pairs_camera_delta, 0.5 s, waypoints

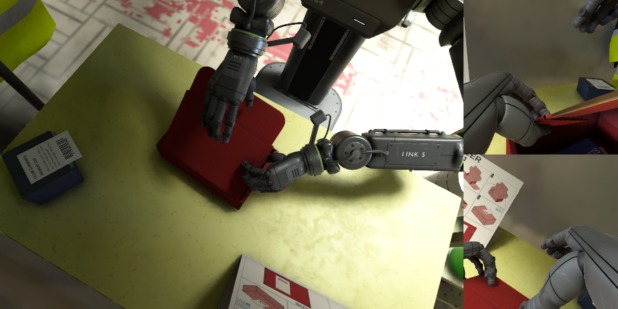R 9 -63 540, -1 62 78, -48 69 -55, 81, tips 12 -10 103, 18 89 104, 3 89 105, -10 90 102, -24 88 86. L 33 20 629, -79 -12 61, 53 -63 57, 4, tips 9 -30 103, 16 -42 102, 2 -51 105, -9 -54 101, -23 -54 92. Base. Camera 730, 8 -34 -94

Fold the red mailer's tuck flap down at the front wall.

R: position x=+21 y=-6 z=+44 rotation rx=-2.0 ry=+0.0 rz=+3.5 index index_x=+0 index_y=+0 index_z=+0 ring ring_x=+0 ring_y=+0 ring_z=+0 little little_x=+0 little_y=-1 little_z=+0 | L: position x=+0 y=+4 z=+8 rotation rx=+1.6 ry=+1.3 rz=-0.4 grip=-4 thumb thumb_x=+10 thumb_y=-39 thumb_z=-25 index index_x=+0 index_y=+14 index_z=-8 middle middle_x=+1 middle_y=+14 middle_z=-6 ring ring_x=+0 ring_y=+4 ring_z=-1 little little_x=+0 little_y=+4 little_z=-1 | base forward=+0 left=+0 turn_left=+0.0
